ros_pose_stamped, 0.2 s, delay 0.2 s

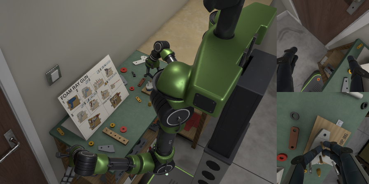R 447 -352 73, -23 -2 -97, -84 -50 21, 0, tips 0 -9 146, 12 9 148, -12 6 146. L 421 459 180, 45 21 -87, 61 -78 13, 126, tips 0 75 145, 12 -74 147, -12 -74 147. Base. Camera -132 779 1281, 36 -58 -73, -83 -55 3
right_pose: {position: {x: 0.4466, y: -0.3515, z: 0.0727}, orientation: {x: 0.861, y: -0.495, z: -0.094, w: 0.066}}
right_gripper: {position: 0.0001}
right_thumb: {thumb_x: 0.0000, thumb_y: -0.0094, thumb_z: 0.1457}
right_index: {index_x: 0.0115, index_y: 0.0092, index_z: 0.1477}
right_middle: {middle_x: -0.0115, middle_y: 0.0065, middle_z: 0.1457}
left_pose: {position: {x: 0.4208, y: 0.4588, z: 0.1798}, orientation: {x: -0.909, y: -0.329, z: -0.256, w: 0.022}}
left_gripper: {position: 0.1261}
left_thumb: {thumb_x: 0.0000, thumb_y: 0.0752, thumb_z: 0.1454}
left_index: {index_x: 0.0115, index_y: -0.0740, index_z: 0.1466}
left_middle: {middle_x: -0.0115, middle_y: -0.0741, middle_z: 0.1465}
base: {forward: 0.0000, left: 0.0000, turn_left: 0.000}

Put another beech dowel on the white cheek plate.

right_pose: {position: {x: 0.4466, y: -0.3516, z: 0.0724}, orientation: {x: 0.861, y: -0.495, z: -0.094, w: 0.066}}
right_gripper: {position: 0.0146}
right_thumb: {thumb_x: 0.0000, thumb_y: -0.0175, thumb_z: 0.1457}
right_index: {index_x: 0.0115, index_y: 0.0177, index_z: 0.1477}
right_middle: {middle_x: -0.0115, middle_y: 0.0148, middle_z: 0.1467}
left_pose: {position: {x: 0.4207, y: 0.4586, z: 0.1800}, orientation: {x: -0.909, y: -0.329, z: -0.255, w: 0.022}}
left_index: {index_x: 0.0115, index_y: -0.0741, index_z: 0.1465}
base: {forward: 0.0001, left: 0.0001, turn_left: 0.000}
